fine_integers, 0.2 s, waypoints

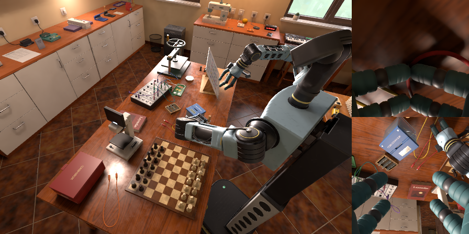R 441 -138 1146, 32 30 -90, -68 73 0, 48, tips 19 -32 131, 19 32 131, -19 32 131, -19 -32 131. L 451 36 756, 19 -5 -98, 27 96 0, 0, tips 19 7 108, 19 -7 108, -19 -8 109, -19 7 109. Base. Camera -9 654 1734, 50 -48 -72, -65 -76 5
44088,-13796,114634,-9865,25220,2289,4826,1854,-3225,13129,1857,3221,13143,-1857,3167,13126,-1857,-3237,13109,45059,3599,75610,4007,29202,-425,0,1857,727,10822,1857,-743,10820,-1857,-763,10931,-1857,730,10909,0,0,0

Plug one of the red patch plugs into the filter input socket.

44104,-13836,114631,-9868,25223,2283,4826,1854,-3225,13129,1857,3221,13143,-1857,3167,13126,-1857,-3237,13109,45035,3667,75534,3992,29186,-427,0,1857,345,10931,1857,-359,10929,-1857,-270,10937,-1857,238,10914,0,1,0
